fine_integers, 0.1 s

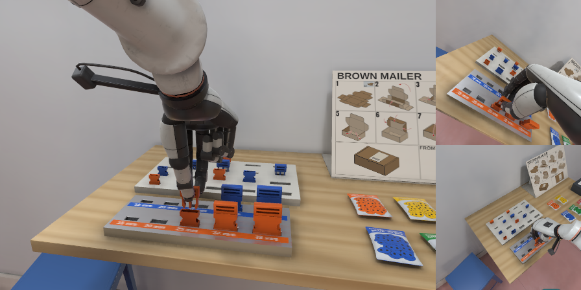R 484 -236 93, 5 -1 -100, 99 -11 5, 7, tips 22 51 176, 33 80 178, 9 79 178, -15 61 80, -31 59 72. Base. Camera 3 -318 318, 95 7 -30, 7 -100 -1
48447,-23607,9268,23120,20685,444,678,2159,5135,17632,3323,8016,17821,866,7870,17793,-1470,6052,7961,-3134,5920,7242,0,0,0

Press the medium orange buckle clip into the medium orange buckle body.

48063,-23568,9125,23125,20695,433,0,2235,6286,17275,3232,7465,17585,827,7261,17479,-1422,6030,7910,-3026,5922,7293,0,-2,0
